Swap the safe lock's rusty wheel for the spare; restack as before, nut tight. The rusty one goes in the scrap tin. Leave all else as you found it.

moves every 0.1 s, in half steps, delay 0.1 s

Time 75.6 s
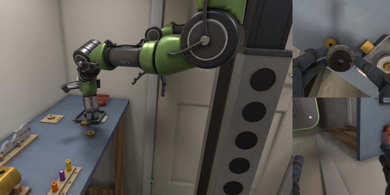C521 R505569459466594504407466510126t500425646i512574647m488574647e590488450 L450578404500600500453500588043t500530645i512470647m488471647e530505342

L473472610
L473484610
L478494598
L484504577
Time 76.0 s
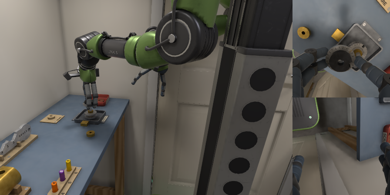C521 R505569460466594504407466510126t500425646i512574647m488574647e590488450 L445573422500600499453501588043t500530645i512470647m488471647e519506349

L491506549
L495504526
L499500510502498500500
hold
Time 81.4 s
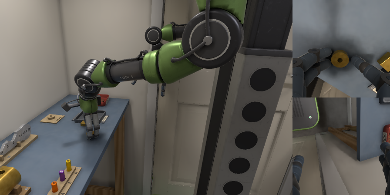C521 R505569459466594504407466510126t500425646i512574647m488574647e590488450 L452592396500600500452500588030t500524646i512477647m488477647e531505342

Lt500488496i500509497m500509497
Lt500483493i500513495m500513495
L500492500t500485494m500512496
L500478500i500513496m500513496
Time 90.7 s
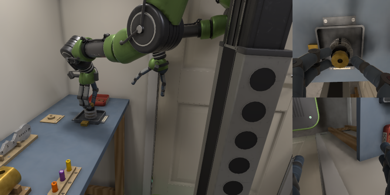C521 R505569460466594504407466510126t500425646i512574647m488574647e590488450 L443579430501600499515501599033t500525645i512476646m488476646e505503361

L500498502502390502500
L500498502504428502500
hold
L502500500
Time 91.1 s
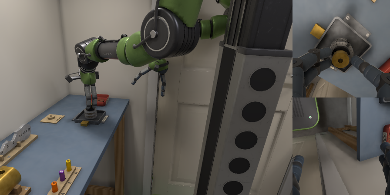C521 R505569460466594504407466510126t500425646i512574647m488574647e590488450 L443579430501600499453501588033t500525645i512476646m488476646e512505357

hold
hold
L502500500500502500500i500501500m500501500
L502498500500504500500t500496500i500504500m500504500
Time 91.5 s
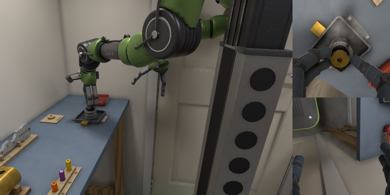C521 R505569460466594504407466510126t500425646i512574647m488574647e590488450 L443579431500600500448500586033t500525645i512476646m488476646e513505356

L500498498500506500500
L500498498500508500500i500504500m500504500
L500500498500510500500t500496500i500504500m500504500
L502500500500518500500i500505500m500504500
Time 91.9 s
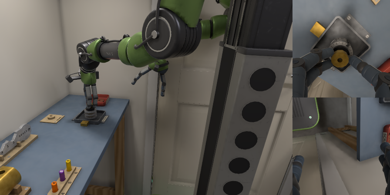C521 R505569460466594504407466510126t500425646i512574647m488574647e590488450 L443579430500600500451500587026t500522645i512479646m488479646e512505356

L502500500500548500500t500496500i500499500m500499500
L502500500500580500500t500496499i500504499m500504499
L502500500500610500500t500489496i500509497m500509497
L502500500500628500500t500484493i500514495m500513495
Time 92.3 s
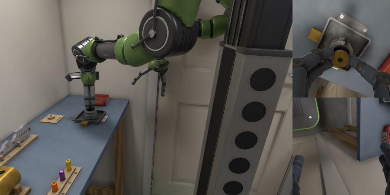C521 R505569460466594504407466510126t500425646i512574647m488574647e590488450 L443579430500600499479501598023t500520645i512480647m488481646e511504357

L502500500502638500500m500512496
L502498500502644498500t500484494i500513496m500512496
L502498500502644498500t500485494
L502498500500644498500
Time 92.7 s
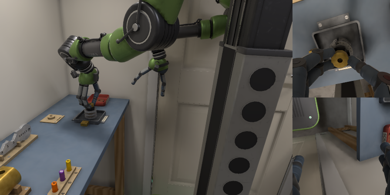C521 R505569460466594504407466510126t500425646i512574647m488574647e590488450 L444579430499600499555501584020t500519644i512481646m488482646e502502363

L502498498500644498500
L502498498500646498500
L502498498500646498500
L502498498498644500500
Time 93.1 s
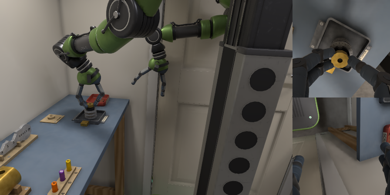C521 R505569460466594504407466510126t500425646i512574647m488574647e590488450 L444579430499600500599501516020t500519644i512481646m488482646e490496373

L502498498498644500500
L502498498498644500500
L502498498498644500500
L500498498498646500500
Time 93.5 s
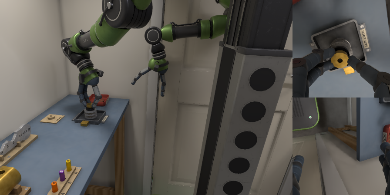C521 R505569460466594504407466510126t500425646i512574647m488574647e590488450 L444579430500600501579501438020t500519644i512481646m488482646e486490383

L500498500498646502500
L500498500498646502500
L500498500498646504500
L500498500500646504500
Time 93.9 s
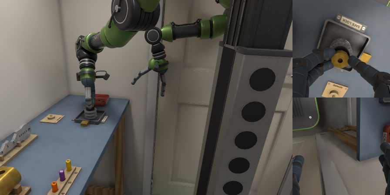C521 R505569460466594504407466510126t500425646i512574647m488574647e590488450 L444579430501600501508501400021t500519644i512482646m488482646e491492384

L500498500500646504500
L500498500500646504500
L500498500500648504500
L500498500500648504500
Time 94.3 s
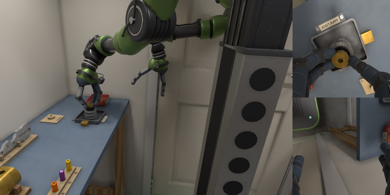C521 R505569460466594504407466510126t500425646i512574647m488574647e590488450 L443579430502600500425502434020t500519644i512482646m488482646e504500373

L502498500502648504500
L502498500502646504500
L502498500502638504500
L500498500504630504500
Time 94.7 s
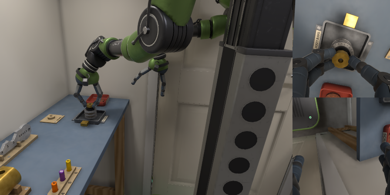C521 R505569460466594504407466510126t500425646i512574647m488574647e590488450 L443579430502600499400502502021t500520644i512482646m488483646e510503364

L500498502504608504500
L500496502504570504500
hold
hold
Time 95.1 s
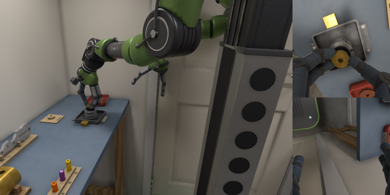C521 R505569460466594504407466510126t500425646i512574647m488574647e590488450 L443579430501600499416501554021t500520644i512482646m488483646e513504358

L500498500
hold
Lt500486495i500511496m500509497
L500498500502496500500t500494498i500505499m500504499
L500498500502488500500t500501500i500499500m500499500
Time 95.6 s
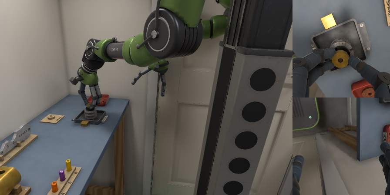C521 R505569460466594504407466510126t500425646i512574647m488574647e590488450 L443579430500600499418500557021t500520644i512482646m488482646e513505357

L500498498500458500500t500502500i500498500m500498500
L500500498500424500500t500503500i500497500m500498500
L502500498500396500500t500503500i500497500m500497500
L500500498500376502500t500503500
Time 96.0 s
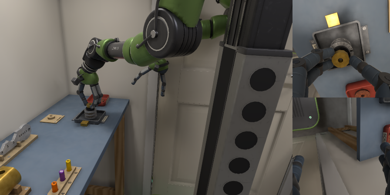C521 R505569459466594504407466510126t500425646i512574647m488574647e590488450 L443579430501600500408501539026t500522645i512480647m488480646e513504359

L500498498500364502500
L500496498500358502500i500498500m500498500
L500496498498356502500i500498500
L500498498498356502500m500498500
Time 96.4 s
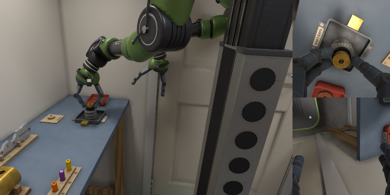C521 R505569460466594504407466510126t500425646i512574647m488574647e590488450 L444580430501600501406501467031t500525645i512477647m488477646e508502367

L502498498498356500500t500501501
L502498498498354500500
L502498498498356500500
L502496498498356498500
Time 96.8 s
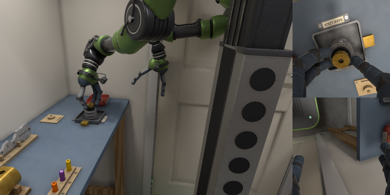C521 R505569460466594504407466510126t500425646i512574647m488574647e590488450 L444580430500600501461501408033t500526645i512476647m488476647e499496379

L504496498498356498500
L504496498500356498500
L502498498500356500500
L502498498500356500500
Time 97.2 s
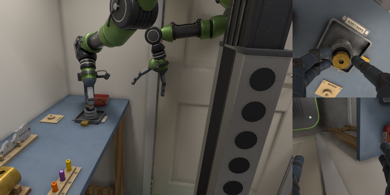C521 R505569460466594504407466510126t500425646i512574647m488574647e590488450 L444579430500600501542501409034t500526646i512476647m488475647e489490385

L500498498500356498500
L502498498500356498500
L502498498500356498500
L504498498500356498500
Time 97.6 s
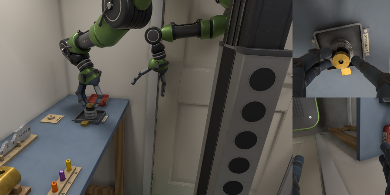C521 R505569460466594504407466510126t500425646i512574647m488574647e590488450 L444579430499600500595501470034t500526646i512476647m488475647e486491381

L502498500502356498500
L502498500502356498500
L502498500502356498500
L502498498502356500500
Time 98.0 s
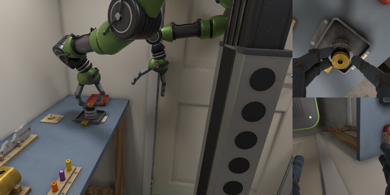C521 R505569460466594504407466510126t500425646i512574647m488574647e590488450 L444580431499600499581501559034t500526646i512476647m488475647e495499368

L502498498502356500500
L502498498502356500500
L500498498502362502500
L500498498502370502500
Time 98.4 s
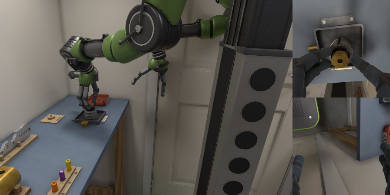C521 R505569460466594504407466510126t500425646i512574647m488574647e590488450 L443579430501600499521501598034t500526646i512476647m488475647e505503361

L500498500502382502500
L500498502502416502500
hold
hold
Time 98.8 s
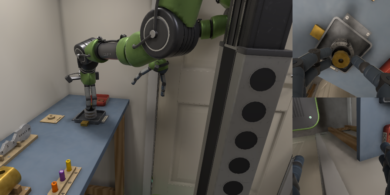C521 R505569460466594504407466510126t500425646i512574647m488574647e590488450 L443579430501600499451501587034t500526646i512476647m488475647e512505357

hold
hold
hold
L502500498500502500500t500495500i500506500m500505500
L502498498502504500500
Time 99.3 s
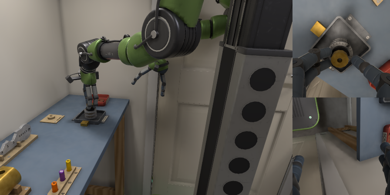C521 R505569460466594504407466510126t500425646i512574647m488574647e590488450 L443579431500600500448501585034t500526646i512476647m488475647e512505357

L502498498502506500500t500494500m500505500
L500498500500508500500t500494500i500505500m500505500
L500500500500510500500t500497500i500502500m500502500
L500500500500518500500t500494498i500506498m500504499
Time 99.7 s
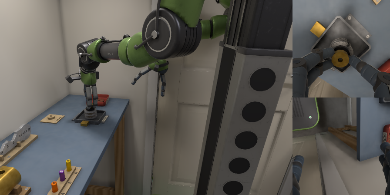C521 R505569460466594504407466510126t500425646i512574647m488574647e590488450 L443579430500600500451500587024t500521646i512480647m488480647e512505356

L502500500500548500500t500488495i500512496m500510497
L502500500500580500500t500483492i500515494m500513495
L502500500500610500500t500484493
L502498500502628500500t500483493i500515494m500513495
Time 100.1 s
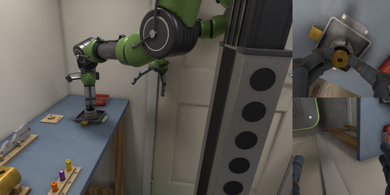C521 R505569460466594504407466510126t500425646i512574647m488574647e590488450 L443579430500600499472501596021t500519645i512481647m488482646e511504357

L504498500502638500500i500515495
L504498500502644500500
L502498500502644498500
L502498500500644498500
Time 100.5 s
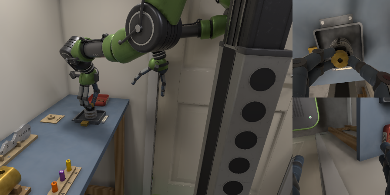C521 R505569460466594504407466510126t500425646i512574647m488574647e590488450 L444580430499600499555501584020t500519645i512482647m488482646e499500366

L502498498500644498500
L502498498500644498500
L502498498500644498500
L502498498498644498500
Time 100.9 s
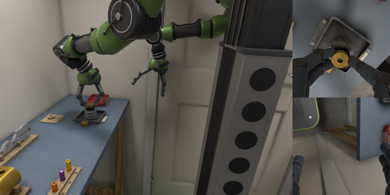C521 R505569460466594504407466510126t500425646i512574647m488574647e590488450 L444580430499600500596501527020t500519645i512482647m488482646e490496373

L502498498498646500500
L502498498498646500500
L502498498498646500500
L502498498498644500500
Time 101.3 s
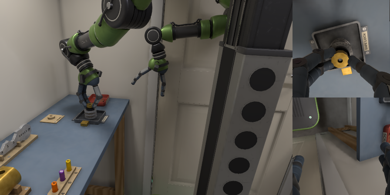C521 R505569460466594504407466510126t500425646i512574647m488574647e590488450 L444580430500600501579501438020t500519645i512482647m488482646e486490384

L502498498498646502500
L502498498498646502500
L500498500500646502500
L500498500500646502500
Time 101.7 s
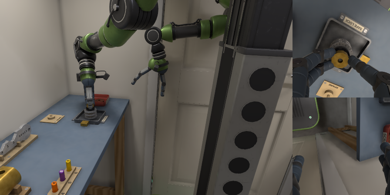C521 R505569460466594504407466510126t500425646i512574647m488574647e590488450 L444580430501600501508501400020t500519645i512482647m488482646e494493383

L500498500500646504500
L500498500500646504500
L500498500500646504500
L500498500502646504500
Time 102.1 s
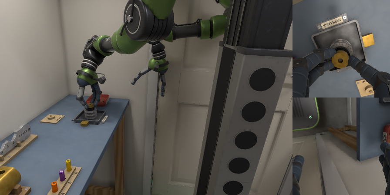C521 R505569460466594504407466510126t500425646i512574647m488574647e590488450 L443580430502600500440502420020t500519645i512482647m488482646e501498377

L502498500502648504500
L502498500502646504500
L502498500504640504500
L502498500504630504500
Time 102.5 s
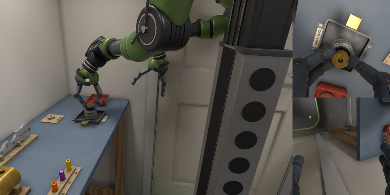C521 R505569460466594504407466510126t500425646i512574647m488574647e590488450 L443580430502600499400502491020t500519645i512483647m488483646e509503365

L500496502504608504500
L500496500504570504500
hold
hold
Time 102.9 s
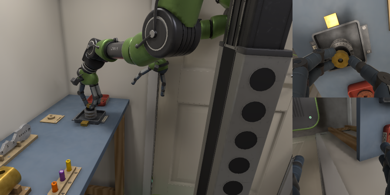C521 R505569460466594504407466510126t500425646i512574647m488574647e590488450 L443580430501600499416501554020t500519645i512482647m488483646e513505358

hold
L500498500
Lt500485495i500512496m500510497
L500498500502498500500t500494498i500505498m500504499
L500498500500494500500t500501500i500499500m500499500
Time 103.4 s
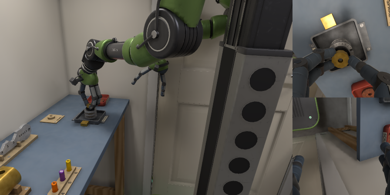C521 R505569460466594504407466510126t500425646i512574647m488574647e590488450 L443580430500600500417500556020t500519645i512482647m488482646e513505357

L500498500500490500500t500502500i500498500m500498500
L500498500500486500500t500503500i500498500m500498500
L502500498500458500500t500504500i500497500m500497500
L502500496500424500500i500497500
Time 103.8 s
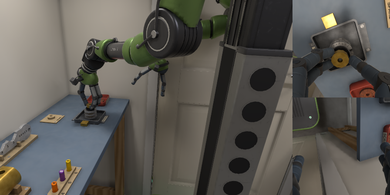C521 R505569460466594504407466510126t500425646i512574647m488574647e590488450 L443580430500600500415500552025t500522645i512479647m488480647e513505358

L502500496500392500500i500496500m500497500
L500498498500372502500
L498498500500362502500t500501500
L500498500500356502500m500499500
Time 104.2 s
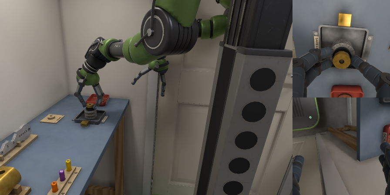C521 R505569460466594504407466510126t500425646i512574647m488574647e590488450 L444580430502600500400502503032t500525645i512476647m488477647e511504362

L500498498498356502500
L502496498498356502500
L502496498498356500500
L502498498498356500500
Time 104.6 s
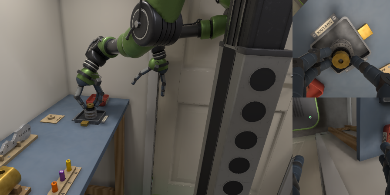C521 R505569460466594504407466510126t500425646i512574647m488574647e590488450 L444580430500600501430501429033t500525645i512475647m488476647e503499374

L502498498498382500500
L502496496498426500500
L502496496498466500500
hold
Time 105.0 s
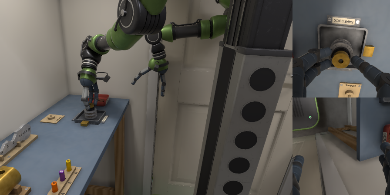C521 R505569460466594504407466510126t500425646i512574647m488574647e590488450 L444580430499600500492500400033t500526645i512475647m488476647e495494383

hold
hold
Lt500496500i500505499m500504500
Li500506499m500505500
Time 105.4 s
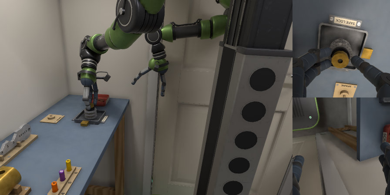C521 R505569460466594504407466510126t500425646i512574647m488574647e590488450 L444580430500600500497500400033t500525645i512475647m488476647e494493384

Lt500496500i500506500m500505500
L500500498t500496500i500505500m500505500
Lt500496500i500504500m500501500
Lt500501500i500505500
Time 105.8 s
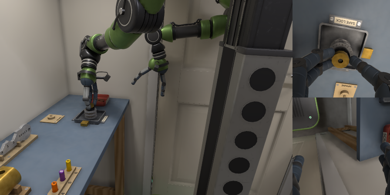C521 R505569460466594504407466510126t500425646i512574647m488574647e590488450 L444580430500600500497500400024t500521645i512481647m488480647e494493384

Lt500486495i500511496m500512496
Lt500472486i500522490m500524490
L500498498500502500500t500471485i500522489m500524489
L500498498500514500500i500523490m500524490
L500498498500534500500
